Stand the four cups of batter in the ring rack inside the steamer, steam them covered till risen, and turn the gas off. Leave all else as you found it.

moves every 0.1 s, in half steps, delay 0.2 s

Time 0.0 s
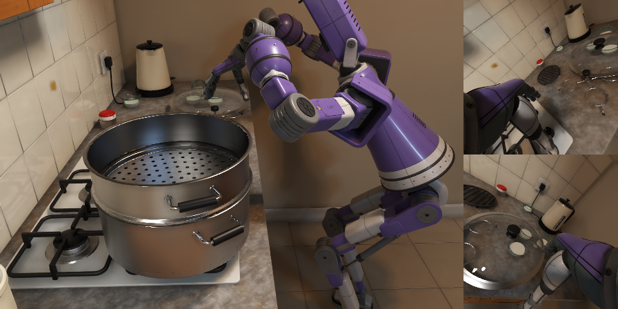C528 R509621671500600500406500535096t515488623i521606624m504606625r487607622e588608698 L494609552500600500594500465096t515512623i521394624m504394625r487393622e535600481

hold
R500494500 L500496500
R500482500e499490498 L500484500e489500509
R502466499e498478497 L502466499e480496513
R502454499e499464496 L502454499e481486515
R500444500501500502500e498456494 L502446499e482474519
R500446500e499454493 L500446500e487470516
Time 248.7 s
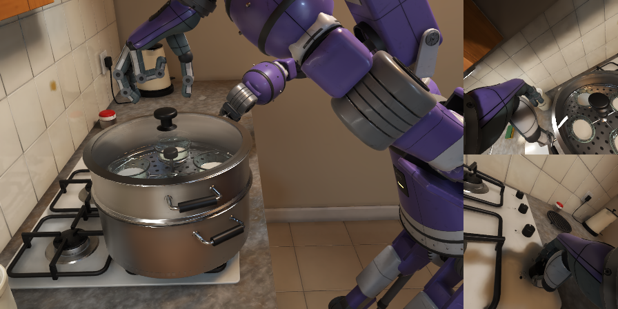C528 R481651539499600500420499560026t515528624i525568625m506569626r490543556e554590577 L470554403500600500599500514064t515493625i524414626m507414625r490460566e544548369

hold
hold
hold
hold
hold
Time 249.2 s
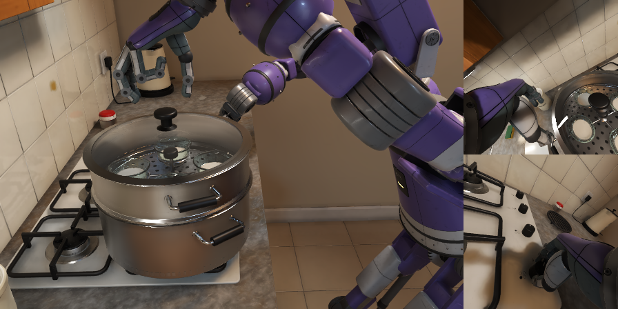C528 R481651539499600500420499560026t515528624i525568625m506569626r490543556e554590577 L470554403500600500599500514064t515493625i524414626m507414625r490460566e544548369

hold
Rt501527490i497485496m500488496
hold
hold
hold
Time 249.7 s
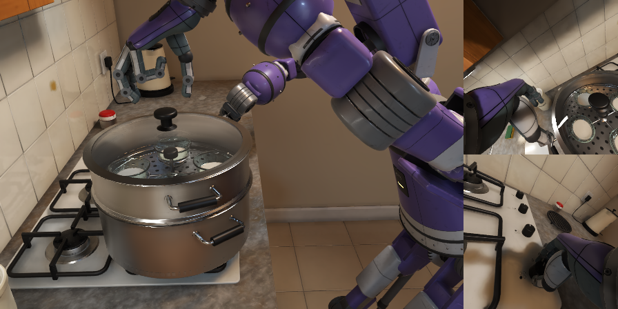C528 R481651539499600500420499560026t515528624i524568625m507569626r490543556e554590577 L470554403500600500599500514064t515493625i524414626m507414625r490460566e544548369

hold
hold
hold
hold
hold
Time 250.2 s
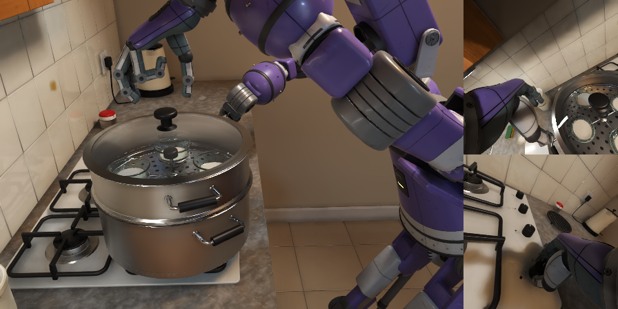C528 R481651539499600500420499560026t515528624i524568625m507570626r490543556e554590577 L470554403500600500599500514064t515493625i524414626m507414625r490460566e544548369

hold
hold
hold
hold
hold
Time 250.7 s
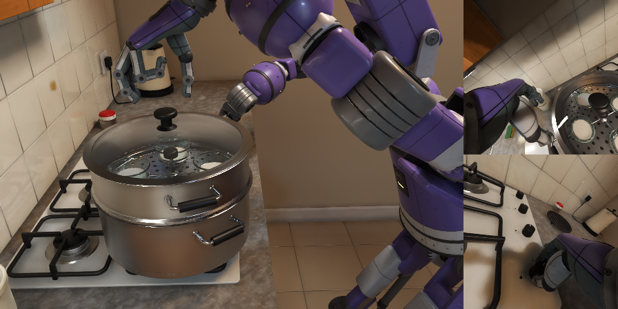C528 R481651539499600500420499560026t515528624i524568626m507570626r490543556e554590577 L470554403500600500599500514064t515493625i524414626m507414625r490460566e544548369

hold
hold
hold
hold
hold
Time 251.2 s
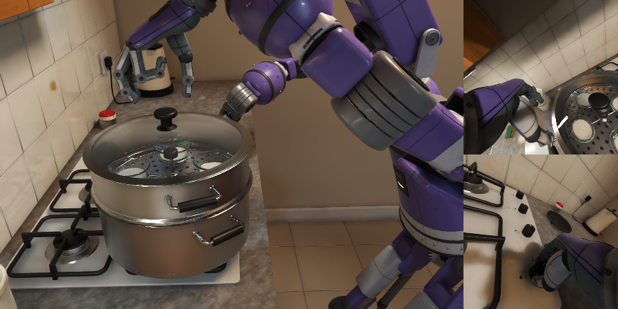C528 R481651539499600500420499560026t515528624i524568625m507570626r490543556e554590577 L470554403500600500599500514064t515493625i524414626m507414625r490460566e544548369

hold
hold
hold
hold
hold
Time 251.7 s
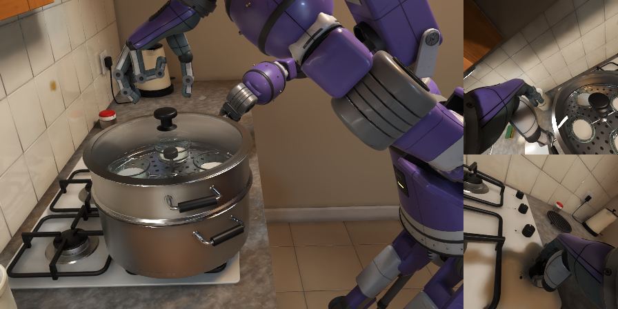C528 R481651539499600500420499560026t515528624i524568625m507570626r490543556e554590577 L470554403500600500599500514064t515493625i524414626m507414625r490460566e544548369

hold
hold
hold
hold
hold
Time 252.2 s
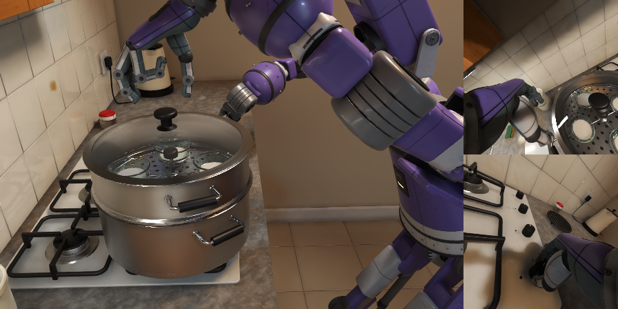C528 R481651539499600500420499560026t515528624i524568626m507570626r490543556e554590577 L470554403500600500599500514064t515493625i524414626m507414625r490460566e544548369

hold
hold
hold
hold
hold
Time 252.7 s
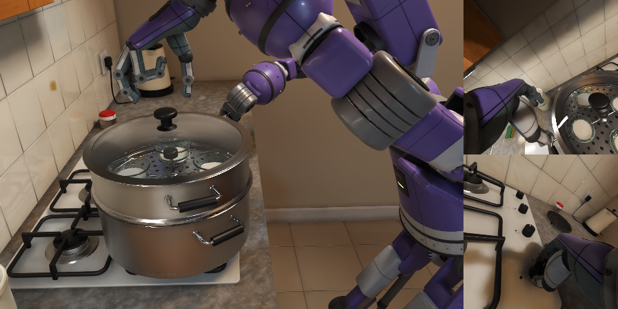C528 R481651539499600500420499560026t515528624i524568626m507570626r490543556e554590577 L470554403500600500599500514064t515493625i524414626m507414625r490460566e544548369

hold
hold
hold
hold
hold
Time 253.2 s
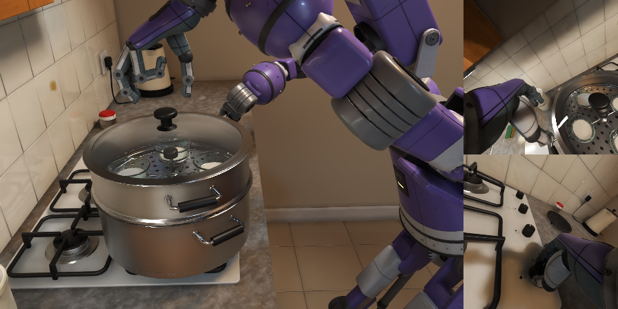C528 R481651539499600500420499560026t515528624i524568626m507570626r490543556e554590577 L470554403500600500599500514064t515493625i524414626m507414625r490460566e544548369

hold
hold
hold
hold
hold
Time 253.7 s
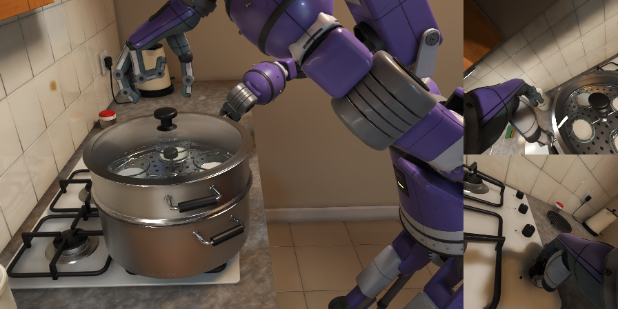C528 R481651539499600500420499560026t515528624i524568626m507570626r490543556e554590577 L470554403500600500599500514064t515493625i524414626m507414625r490460566e544548369

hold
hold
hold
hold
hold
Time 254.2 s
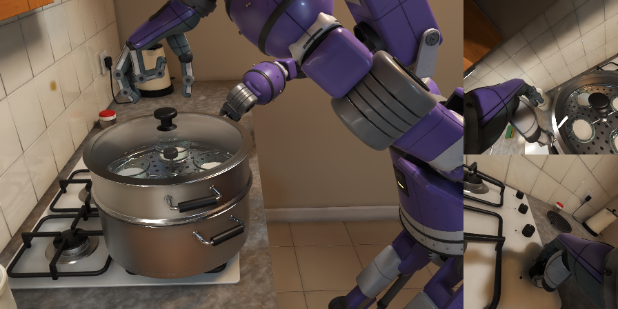C528 R481651539499600500420499560026t515528624i524568626m507570626r490543556e554590577 L470554403500600500599500514064t515493625i524414626m507414625r490460566e544548369

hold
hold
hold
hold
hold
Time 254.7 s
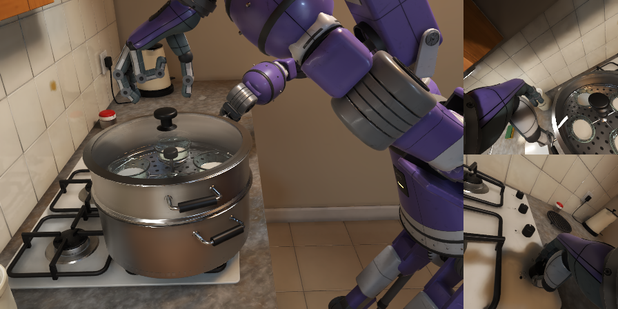C528 R481651539499600500420499560026t515528624i524568626m507570626r490543556e554590577 L470554403500600500599500514064t515493625i524414626m507414625r490460566e544548369

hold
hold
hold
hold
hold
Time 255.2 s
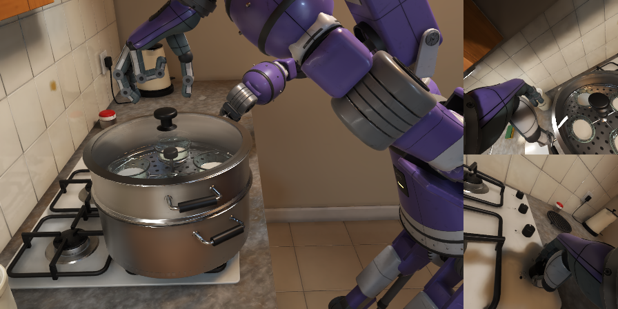C528 R481651539499600500420499560026t515528624i524568626m507570626r490543556e554590577 L470554403500600500599500514064t515493625i524414626m507414625r490460566e544548369

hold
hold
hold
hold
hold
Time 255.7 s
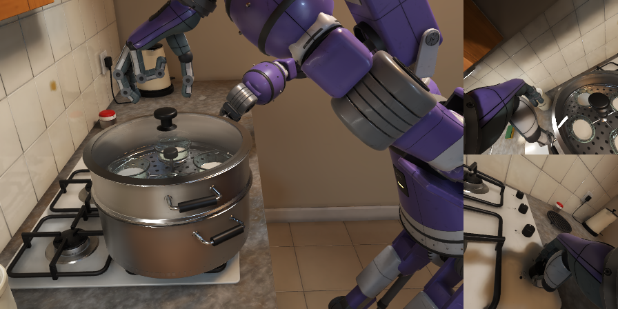C528 R481651539499600500420499560026t515528624i524568626m507570626r490543556e554590577 L470554403500600500599500514064t515493625i524414626m507414625r490460566e544548369

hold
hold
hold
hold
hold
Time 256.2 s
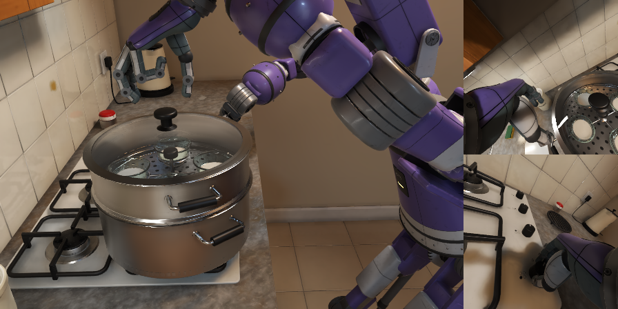C528 R481651539499600500420499560026t515528624i524568626m507570626r490543556e554590577 L470554403500600500599500514064t515493625i524414626m507414625r490460566e544548369

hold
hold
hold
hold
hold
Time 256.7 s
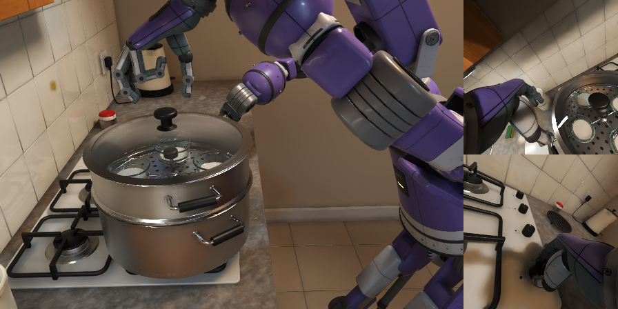C528 R481651539499600500420499560026t515528624i524568626m507570626r490543556e554590577 L470554403500600500599500514064t515493625i524414626m507414625r490460566e544548369

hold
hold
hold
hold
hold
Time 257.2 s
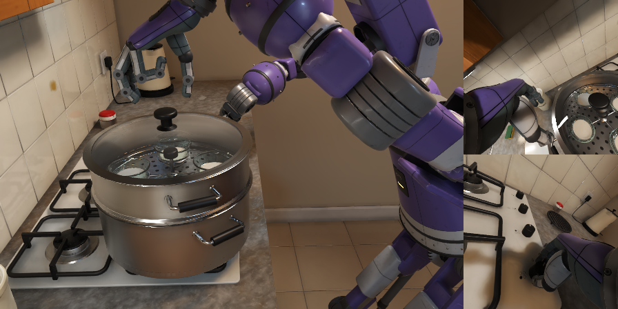C528 R481651539499600500420499560026t515528624i524568626m507570626r490543556e554590577 L470554403500600500599500514064t515493625i524414626m507414625r490460566e544548369

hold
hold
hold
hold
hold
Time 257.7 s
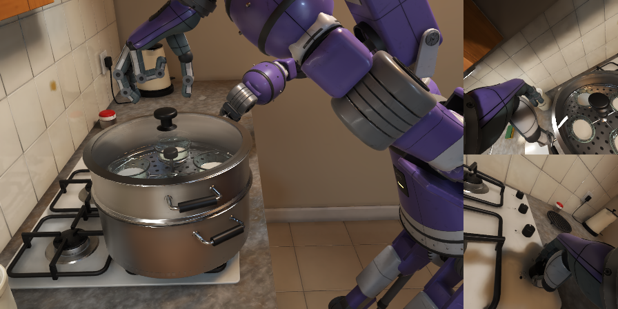C528 R481651539499600500420499560026t515528624i524568626m507570626r490543556e554590577 L470554403500600500599500514064t515493625i524414626m507414625r490460566e544548369

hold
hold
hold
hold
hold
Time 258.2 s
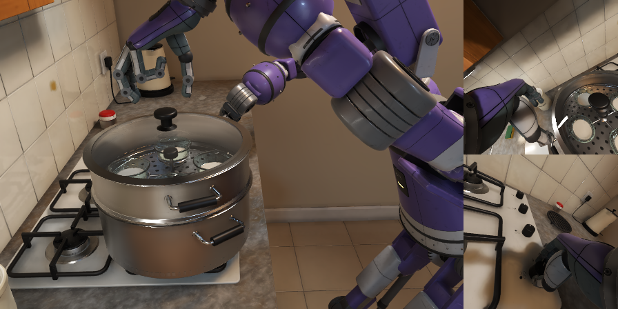C528 R481651539499600500420499560026t515528624i524568626m507570626r490543556e554590577 L470554403500600500599500514064t515493625i524414626m507414625r490460566e544548369

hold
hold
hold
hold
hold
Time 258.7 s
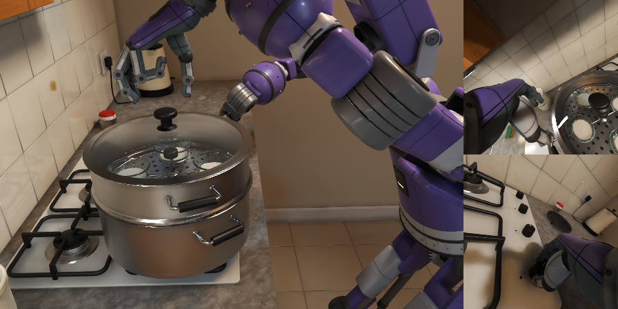C528 R481651539499600500420499560026t515528624i524568626m507570626r490543556e554590577 L470554403500600500599500514064t515493625i524414626m507414625r490460566e544548369

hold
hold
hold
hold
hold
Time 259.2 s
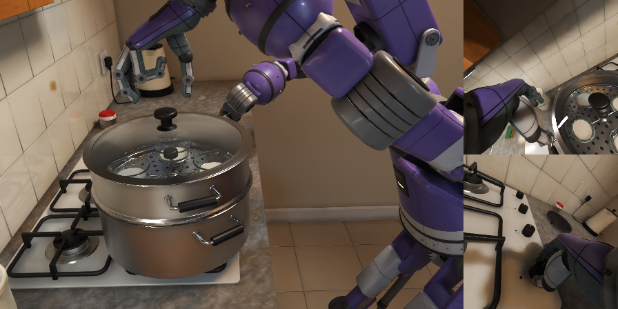C528 R481651539499600500420499560026t515528624i524568626m507570626r490543556e554590577 L470554403500600500599500514064t515493625i524414626m507414625r490460566e544548369

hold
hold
Rt502527490m499487495
hold
hold
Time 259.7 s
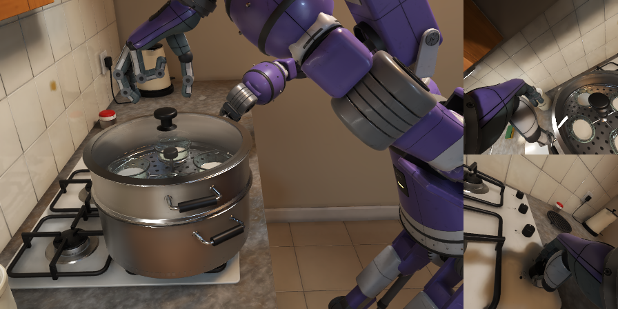C528 R481651539499600500420499560026t515528624i524568626m507570626r490543556e554590577 L470554403500600500599500514064t515493625i524414626m507414625r490460566e544548369

hold
hold
hold
hold
hold
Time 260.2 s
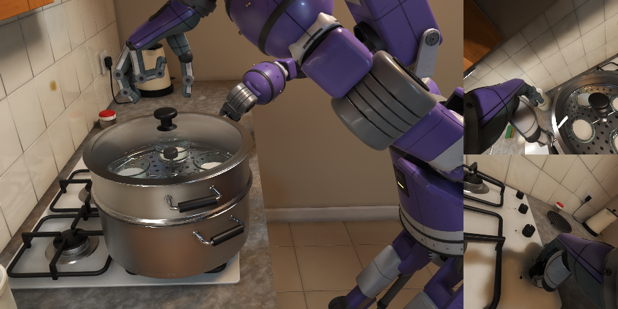C528 R481651539499600500420499560026t515528624i524568625m506569625r490543556e554590577 L470554403500600500599500514064t515493625i524414626m507414625r490460566e544548369

hold
hold
hold
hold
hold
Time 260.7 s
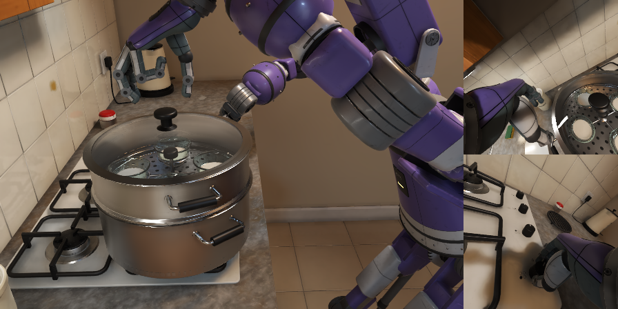C528 R481651539499600500420499560026t515528624i524568625m506569625r490543556e554590577 L470554403500600500599500514064t515493625i524414626m507414625r490460566e544548369

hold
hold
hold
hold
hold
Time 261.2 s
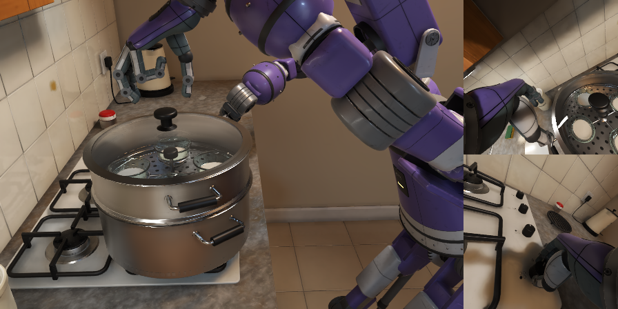C528 R481651539499600500420499560026t515528624i524568625m506569625r490543556e554590577 L470554403500600500599500514064t515493625i524414626m507414625r490460566e544548369

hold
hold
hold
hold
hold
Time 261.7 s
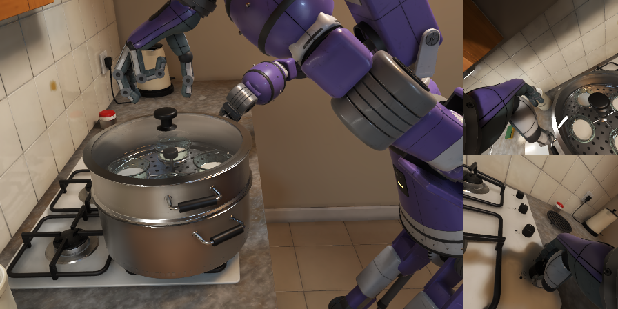C528 R481651539499600500420499560026t516528624i524568625m506569625r490543556e554590577 L470554403500600500599500514064t515493625i524414626m507414625r490460566e544548369

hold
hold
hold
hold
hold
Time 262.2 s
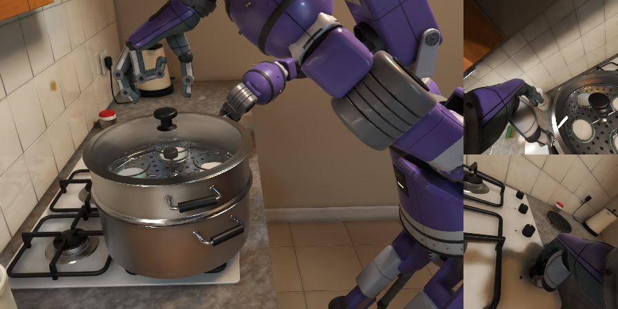C528 R481651539499600500420499560026t516528624i524568625m506569625r490543556e554590577 L470554403500600500599500514064t515493625i524414626m507414625r490460566e544548369

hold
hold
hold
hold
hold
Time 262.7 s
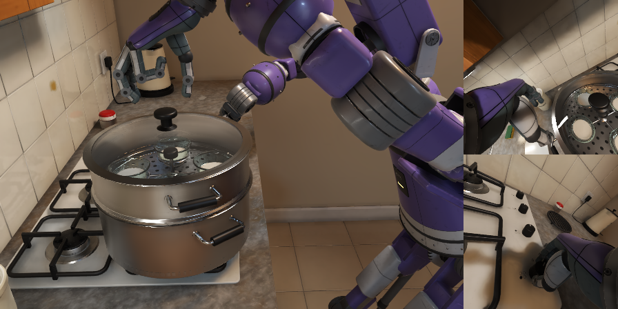C528 R481651539499600500420499560026t516528624i524568625m506569625r490543556e554590577 L470554403500600500599500514064t515493625i524414626m507414625r490460566e544548369

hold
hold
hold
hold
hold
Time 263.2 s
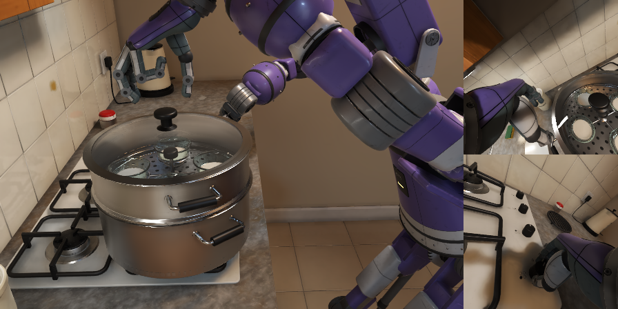C528 R481651539499600500420499560026t516528624i524568625m506569625r490543556e554590577 L470554403500600500599500514064t515493625i524414626m507414625r490460566e544548369

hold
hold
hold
Rt501526490m500488495
hold
